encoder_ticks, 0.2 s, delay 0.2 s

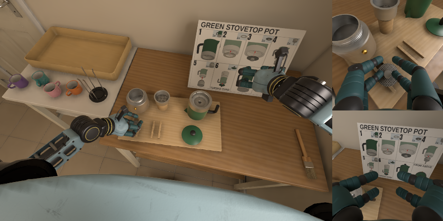R joints 22 69 -39 133 22 -55 146, 517 -226 256, 81 14 -57, 18 -98 0, 32, tips 19 -24 109, 19 24 109, -19 24 109, -19 -24 109. L joints -28 41 -12 122 41 -41 70, 369 175 50, 49 -46 -74, -68 -73 0, 17, tips 18 17 131, 19 -17 131, -19 -17 131, -19 17 131. Torso joints 843. Base. Head 8 62. Camera 115 9 674, 46 7 -88, 14 -99 0
2303,2829,1600,3556,2299,1421,3713,32,19,-24,109,19,24,109,-19,24,109,-19,-24,109,1726,2511,1906,3439,2517,1576,2839,17,18,17,131,19,-17,131,-19,-17,131,-19,17,131,843,0,0,2048,2139,2753

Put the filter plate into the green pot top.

2304,2828,1599,3555,2300,1421,3712,32,19,-24,109,19,24,109,-19,24,109,-19,-24,108,1727,2510,1905,3437,2518,1576,2839,2,18,8,131,19,-9,131,-19,-15,132,-19,16,131,843,0,0,2048,2139,2753
